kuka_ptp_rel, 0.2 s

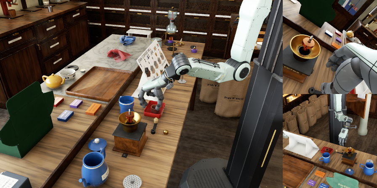R joints -19 -2 113 -28 -86 47, 532 62 182, 0 0 -100, 84 -55 0, 46, tips 19 24 148, 31 89 150, 8 88 149, -13 48 80. Torso joints 837. Base. Camera 697 994 817, -11 -85 -52, -99 13 0

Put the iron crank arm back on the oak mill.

PTP_REL {A1 1.98, A2 -3.47, A3 2.20, A4 3.08, A5 4.10, A6 -5.65}
